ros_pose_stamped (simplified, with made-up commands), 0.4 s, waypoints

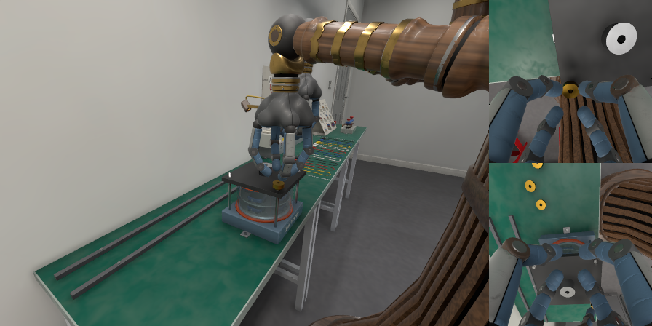R 411 -142 1054, 3 5 -100, -64 77 2, 39, tips 0 -29 178, 29 0 179, 0 30 179, -30 0 179. L 357 79 1007, 0 0 -100, 63 -78 0, 39, tips 0 29 179, 29 0 179, 0 -29 179, -29 0 178. Camera 155 545 1205, 51 -79 -34, -84 -55 1
right_pose: {position: {x: 0.4108, y: -0.1415, z: 1.0537}, orientation: {x: -0.342, y: 0.939, z: 0.020, w: 0.023}}
right_gripper: {position: 0.0393}
right_thumb: {thumb_x: 0.0000, thumb_y: -0.0294, thumb_z: 0.1784}
right_index: {index_x: 0.0291, index_y: 0.0001, index_z: 0.1788}
right_middle: {middle_x: -0.0001, middle_y: 0.0295, middle_z: 0.1791}
right_ring: {ring_x: -0.0295, ring_y: 0.0004, ring_z: 0.1790}
left_pose: {position: {x: 0.3567, y: 0.0786, z: 1.0072}, orientation: {x: -0.943, y: -0.332, z: 0.000, w: 0.002}}
left_gripper: {position: 0.0385}
left_thumb: {thumb_x: 0.0000, thumb_y: 0.0294, thumb_z: 0.1788}
left_index: {index_x: 0.0286, index_y: 0.0000, index_z: 0.1786}
left_middle: {middle_x: 0.0002, middle_y: -0.0288, middle_z: 0.1787}
left_ring: {ring_x: -0.0287, ring_y: 0.0002, ring_z: 0.1784}

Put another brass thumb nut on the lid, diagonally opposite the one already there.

right_pose: {position: {x: 0.4935, y: -0.1919, z: 1.0505}, orientation: {x: -0.409, y: 0.913, z: 0.007, w: 0.013}}
right_gripper: {position: 0.0391}
right_thumb: {thumb_x: 0.0000, thumb_y: -0.0295, thumb_z: 0.1784}
right_index: {index_x: 0.0292, index_y: 0.0002, index_z: 0.1789}
right_middle: {middle_x: -0.0001, middle_y: 0.0297, middle_z: 0.1790}
right_ring: {ring_x: -0.0297, ring_y: 0.0004, ring_z: 0.1789}
left_pose: {position: {x: 0.3563, y: 0.0781, z: 1.0070}, orientation: {x: -0.943, y: -0.333, z: 0.001, w: 0.002}}
left_gripper: {position: 0.0392}
left_thumb: {thumb_x: 0.0000, thumb_y: 0.0297, thumb_z: 0.1783}
left_index: {index_x: 0.0284, index_y: 0.0000, index_z: 0.1784}
left_middle: {middle_x: 0.0002, middle_y: -0.0284, middle_z: 0.1786}
left_ring: {ring_x: -0.0290, ring_y: 0.0002, ring_z: 0.1786}
